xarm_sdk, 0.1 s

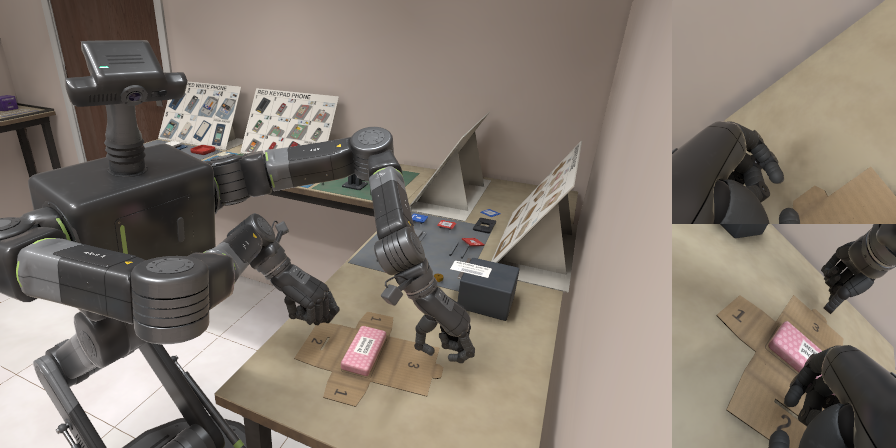R 331 178 31, 6 2 -100, 93 36 6, 12, tips 17 28 106, 18 66 108, 6 43 74, -10 40 66, -22 39 60. L 586 248 28, -3 -1 -100, -97 -26 4, 13, tips 17 -26 106, 17 -66 108, 7 -43 74, -10 -40 66, -21 -40 60. Base. Camera 859 -424 633, -56 71 -43, 79 62 0
right.set_servo_cartesian([331.2, 177.6, 30.7, 176.3, 0.0, 110.9])
right.set_gripper_position(105)
right.move_thumb(17.3, 27.8, 106.4)
right.move_index(17.6, 65.9, 107.6)
right.move_middle(5.9, 43.3, 74.1)
right.move_ring(-9.8, 40.2, 65.6)
right.move_little(-21.5, 39.4, 59.6)
left.set_servo_cartesian([585.8, 248.2, 28.0, 178.0, -0.1, -75.1])
left.set_gripper_position(117)
left.move_thumb(17.5, -26.2, 106.2)
left.move_index(17.5, -65.6, 107.6)
left.move_middle(6.6, -43.3, 74.3)
left.move_ring(-10.1, -40.1, 66.0)
left.move_little(-21.3, -39.5, 59.8)
base.move(0.0, 0.0, 0.0)

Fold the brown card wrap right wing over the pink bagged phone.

right.set_servo_cartesian([335.4, 178.0, 19.7, 176.3, 0.0, 111.0])
right.set_gripper_position(102)
right.move_thumb(17.4, 27.6, 106.5)
right.move_index(16.9, 65.5, 107.7)
right.move_middle(5.8, 43.6, 73.9)
right.move_ring(-9.9, 40.2, 65.7)
right.move_little(-21.3, 39.5, 59.2)
left.set_servo_cartesian([585.1, 247.3, 19.6, 177.9, -0.1, -75.0])
left.set_gripper_position(98)
left.move_thumb(17.5, -28.2, 105.2)
left.move_index(18.5, -62.6, 106.7)
left.move_middle(5.8, -43.3, 74.3)
left.move_ring(-9.8, -39.7, 66.1)
left.move_little(-21.1, -39.7, 59.9)
base.move(0.1, 0.1, 0.0)
